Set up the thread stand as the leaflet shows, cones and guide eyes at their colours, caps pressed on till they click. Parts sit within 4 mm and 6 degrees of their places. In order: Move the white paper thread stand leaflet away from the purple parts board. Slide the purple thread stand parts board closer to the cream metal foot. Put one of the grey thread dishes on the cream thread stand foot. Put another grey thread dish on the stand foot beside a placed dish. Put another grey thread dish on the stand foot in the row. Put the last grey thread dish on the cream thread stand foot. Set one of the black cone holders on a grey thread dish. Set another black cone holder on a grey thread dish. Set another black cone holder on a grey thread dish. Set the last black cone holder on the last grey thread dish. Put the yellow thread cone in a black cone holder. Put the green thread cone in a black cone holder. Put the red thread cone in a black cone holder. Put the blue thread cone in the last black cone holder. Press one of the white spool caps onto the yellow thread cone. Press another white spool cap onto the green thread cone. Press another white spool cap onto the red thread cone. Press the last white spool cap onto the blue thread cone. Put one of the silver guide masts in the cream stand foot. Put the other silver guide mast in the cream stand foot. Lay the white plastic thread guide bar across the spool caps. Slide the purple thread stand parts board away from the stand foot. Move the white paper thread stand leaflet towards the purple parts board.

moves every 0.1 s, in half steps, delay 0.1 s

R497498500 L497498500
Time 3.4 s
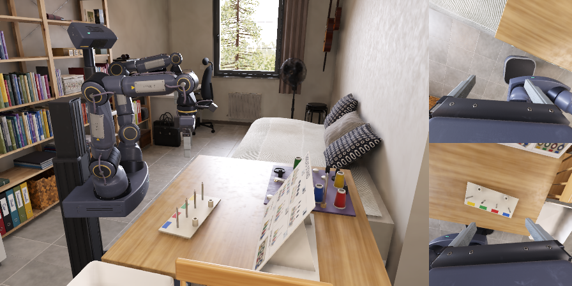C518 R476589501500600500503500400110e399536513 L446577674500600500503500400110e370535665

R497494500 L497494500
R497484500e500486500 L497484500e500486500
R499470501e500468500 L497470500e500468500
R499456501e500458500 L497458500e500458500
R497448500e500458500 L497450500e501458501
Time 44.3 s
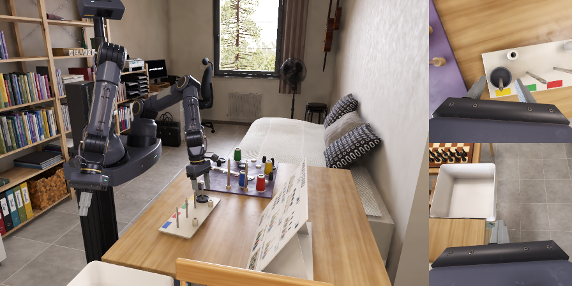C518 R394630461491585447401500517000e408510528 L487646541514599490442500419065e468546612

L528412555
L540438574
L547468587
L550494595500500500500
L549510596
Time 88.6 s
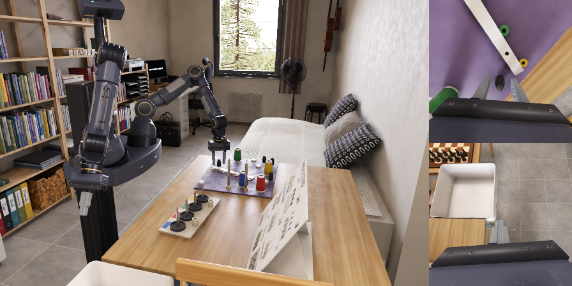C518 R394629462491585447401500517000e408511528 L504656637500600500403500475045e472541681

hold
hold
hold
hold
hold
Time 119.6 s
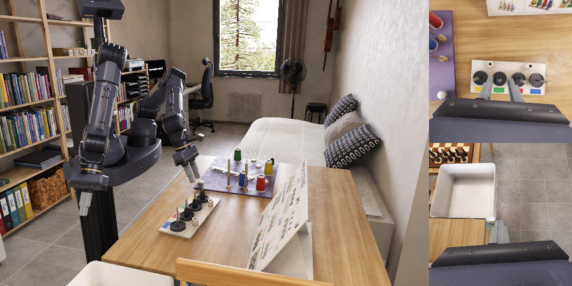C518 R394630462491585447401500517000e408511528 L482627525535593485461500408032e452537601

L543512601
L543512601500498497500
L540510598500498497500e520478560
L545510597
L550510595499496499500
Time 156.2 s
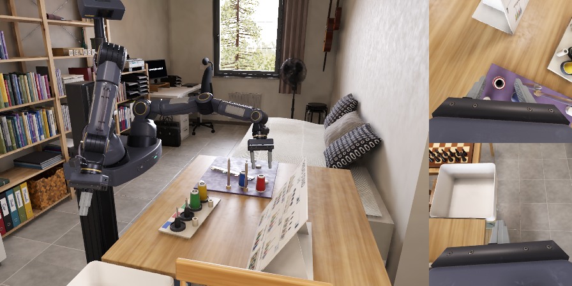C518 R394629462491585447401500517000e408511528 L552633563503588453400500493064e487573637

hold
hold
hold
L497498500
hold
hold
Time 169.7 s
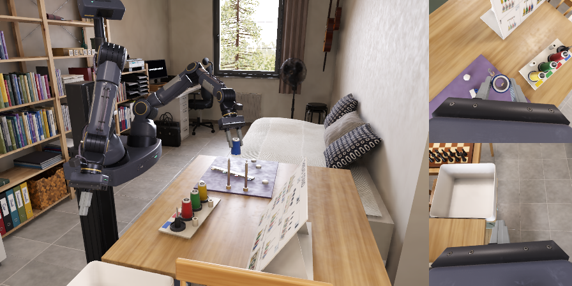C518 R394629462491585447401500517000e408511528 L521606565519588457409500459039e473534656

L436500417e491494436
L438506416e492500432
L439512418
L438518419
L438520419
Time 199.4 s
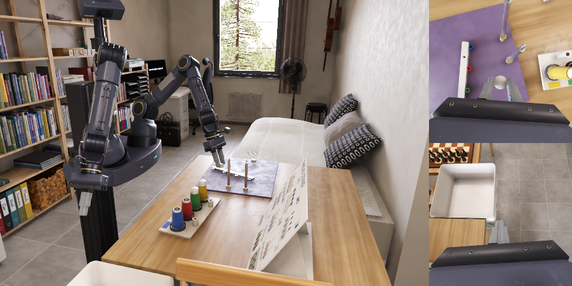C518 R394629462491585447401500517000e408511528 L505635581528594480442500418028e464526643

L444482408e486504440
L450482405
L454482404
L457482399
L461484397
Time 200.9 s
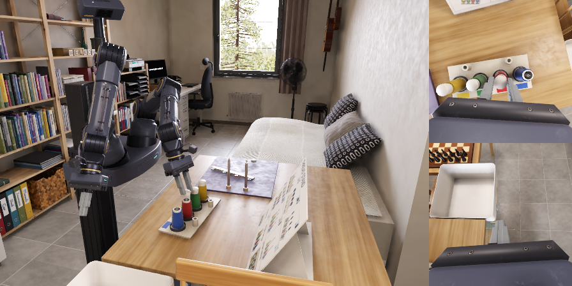C518 R394630461491585447401500517000e408511529 L473632506528594481442500419028e447549590

L500498503
hold
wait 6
L498498504
hold
hold
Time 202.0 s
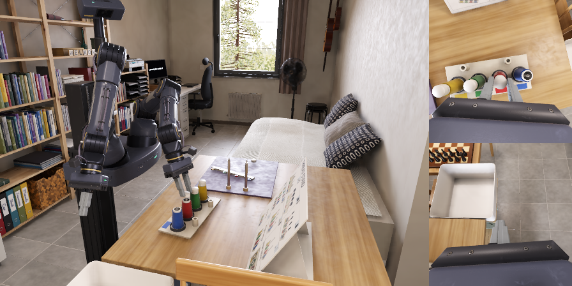C518 R394630461491585447401500517000e408511528 L473633506528594480442500419028e447549590

L500498503
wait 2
L500504503
L500512503
L500516503
L499516501
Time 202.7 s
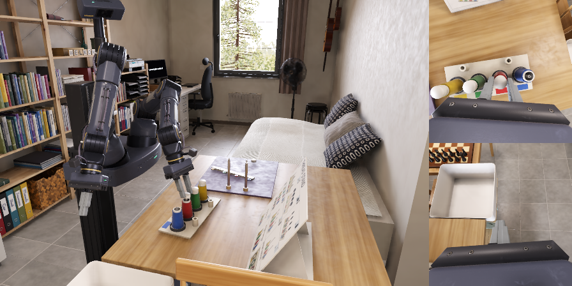C518 R394630461491585447401500517000e408511528 L473635506528594480442500419028e448550589

L499516501
L500514503
L498512504
hold
hold
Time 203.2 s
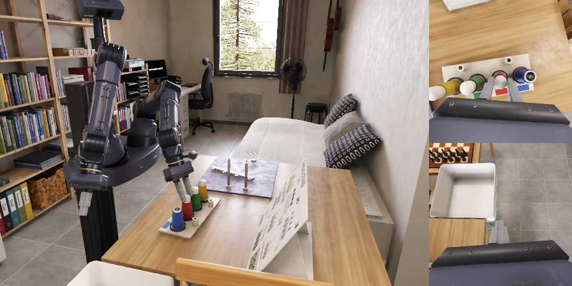C518 R394630462491585447401500517000e408511528 L473637506528594480442500419028e448551589

hold
L500504503
L500498503500500500512
L500496503
hold
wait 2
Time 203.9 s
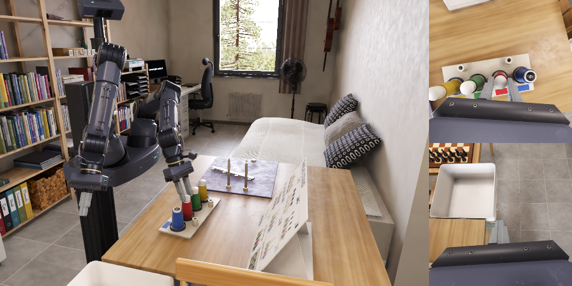C518 R394630461491585447401500517000e408511529 L473637506528594480442500419028e447551589

hold
hold
hold
L497476503
L498454507
L504442526499500499500
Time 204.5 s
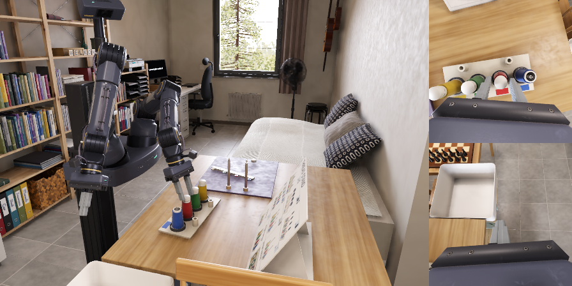C518 R394630461491585447401500517000e408511529 L473635506528594480442500419040e447550589

L512448549499500499500
L519470575499500499500e525444561
L522496593499500499500e529448568
L525510602499500499500
L524514605499500499500
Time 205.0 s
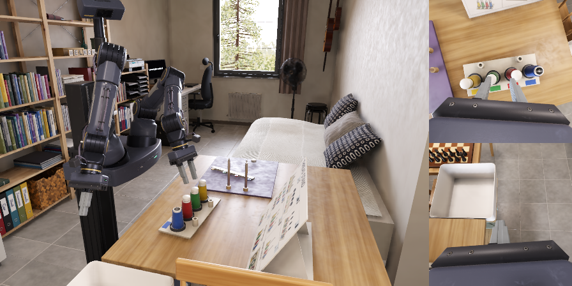C518 R394630462491585447401500517000e408511528 L477626520529593479442500419040e451536603

L524514605499500499500
L526514606
L526514606500500497500
L527514602e511476560
L532514601499500499500
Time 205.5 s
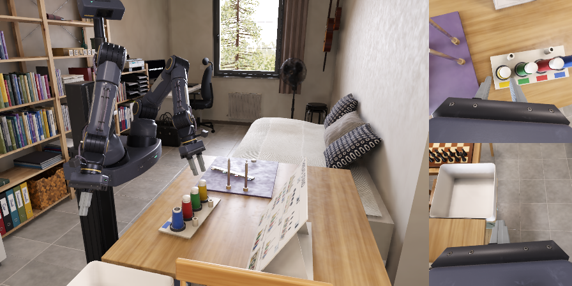C518 R394630462491585447401500517000e408511528 L484630549531592477442500419040e454524620

L537514601
L542514597
L546514596499500499500
L548514594
L552516596
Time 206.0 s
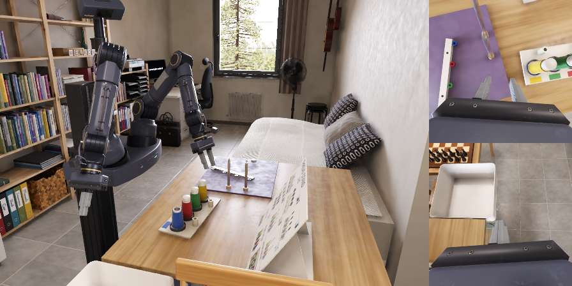C518 R394630462491585447401500517000e408511528 L495634575532592476441499419040e457521636

L555516591500500497500
L555514588
L556514586499500499500
L561514588497498497500
L563514588
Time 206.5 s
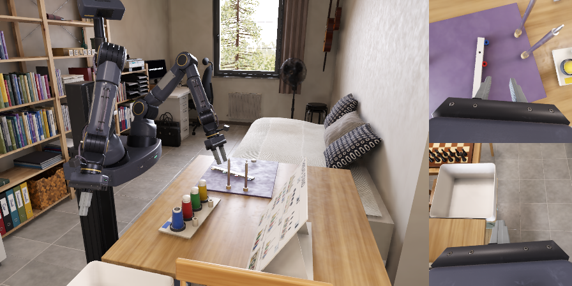C518 R394629462491585447401500517000e408511528 L510639600533591476441500419040e463523653

L562514584497500497511
L566514586
L567514583497500497500e518552589
L567514580e514556584
L569514583500500497500e510558577
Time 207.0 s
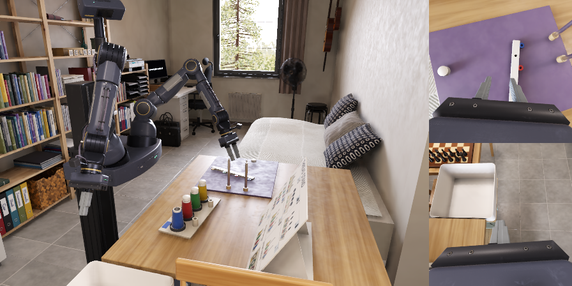C518 R394629462491585447401500517000e408511528 L528643623536590474442499419044e468534676

L568514579499500496500
L567514577
L568514576
L563512570499500499500
L546510550
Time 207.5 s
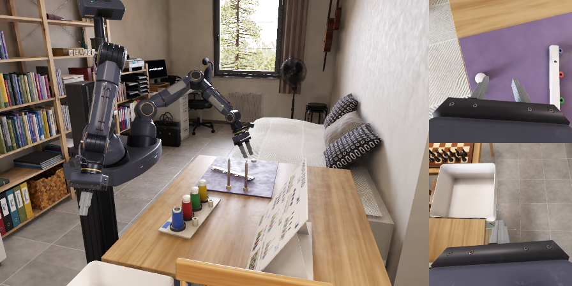C518 R394629462491585447401500517000e408511528 L548647645537589473442500419051e471550694

L529506533500500497500
L515500514
hold
L497498500
hold
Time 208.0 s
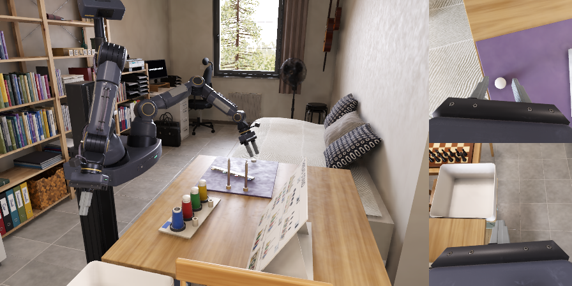C518 R394629462491585447401500517000e408511528 L555649653538588473442500419051e472557697

hold
hold
L499498499
L497498497
hold
L499498499
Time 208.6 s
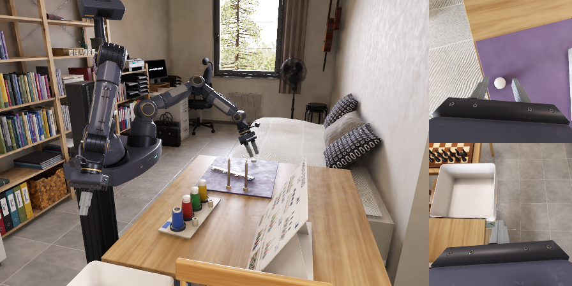C518 R394629462491585447401500517000e408511528 L555649652538588473442500419051e472557697

hold
hold
L497516500
L497532500
L499534499
L499528499
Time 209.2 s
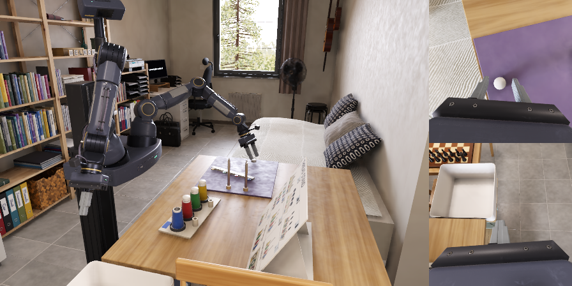C518 R394629462491585447401500517000e408511528 L555653652538588473442500419051e473559697

L497516500
hold
hold
L497498500500500500465
hold
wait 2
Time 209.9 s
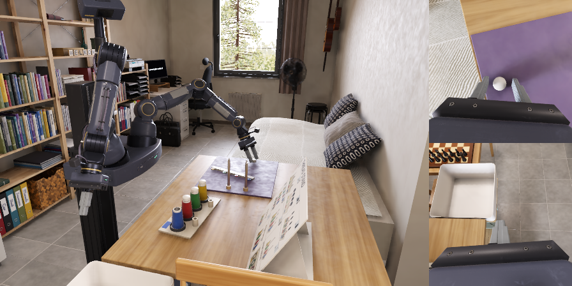C518 R394629462491585447401500517000e408511528 L555657652538588473442500419051e474562697

hold
hold
hold
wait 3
L497476500500502500500
L492452494500504500500e487478509
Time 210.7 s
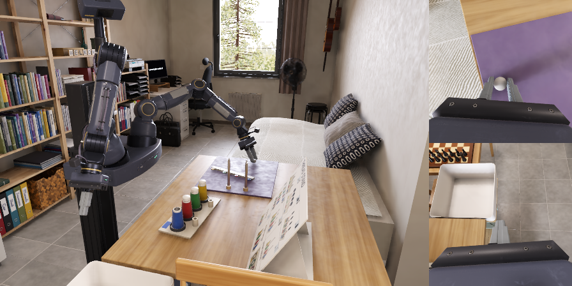C518 R394629462491585447401500517000e408511528 L555656652538588473442500419029e474562697

L477436475500506500500
L458436454500508500500
L441454435500508500500
L432476424500508500500
L428486420500508500500
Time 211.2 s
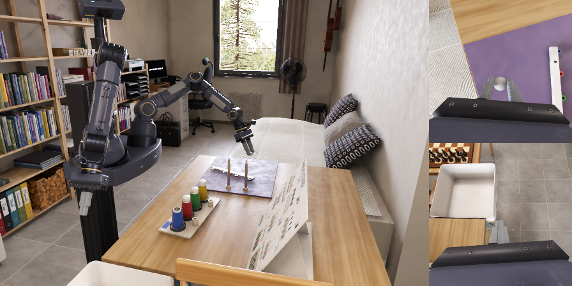C518 R394629462491585447401500517000e408511528 L547643643537588471437500422029e469549695

L425486420500508500500
L423486418499508501500
L425486420499508501500e494460449
L426488418500510500500e495460440
L426488418500508500500e492460429
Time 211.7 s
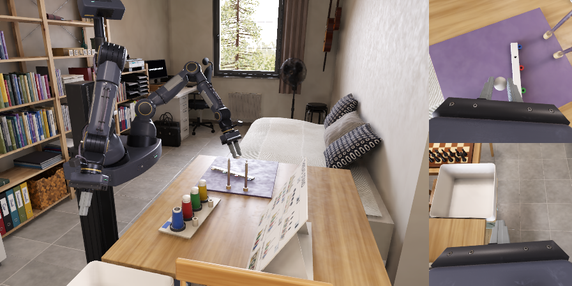C518 R394629462491585447401500517000e408511528 L527639620534588468432500427029e467535682

L429488418500508500500
L432486416500508500500
L432486413500508500500
L434488412500508500500
L440488409500508500500
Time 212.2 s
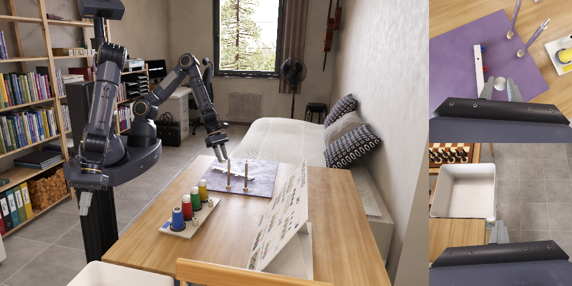C518 R394629462491585447401500517000e408511528 L508636597532588465426500433029e463524660

L442488409500508500500
L447486408500508500500e492498440
L447486405500508500500
L450486403499508501500
L453488400499510501500
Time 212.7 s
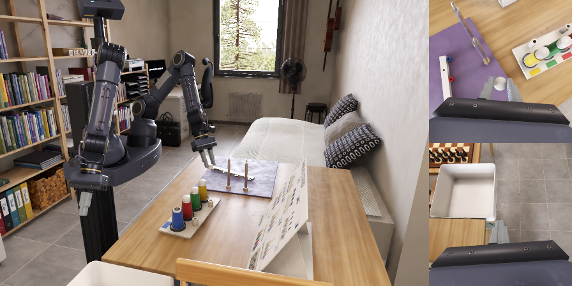C518 R394629462491585447401500517000e408511528 L493633571529588463421500438029e459521640

L458486400500510500500
L461486400499508499500
L464486398499508499500
L467486398500508500500
L468486396500508500500e504540442
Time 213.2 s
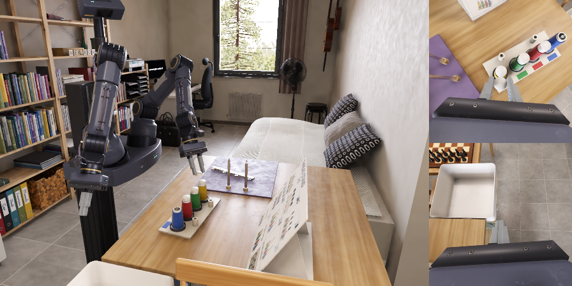C518 R394630461491585447401500517000e408511528 L482630543526588461417500445029e458526624

L471488399499508499500
L473490398499510499500
L470492395497510500500
L471496399497510500500
L470498398499510499500
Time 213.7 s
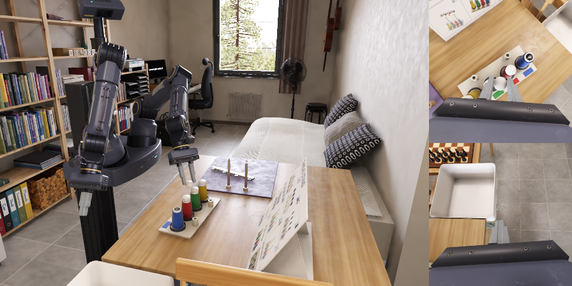C518 R394630461491585447401500517000e408511528 L474627514522588459412500452029e458538607

L470508401500508500500
L472518409500506500500
L482522438497504500500
L488522465
L495514488499502499500
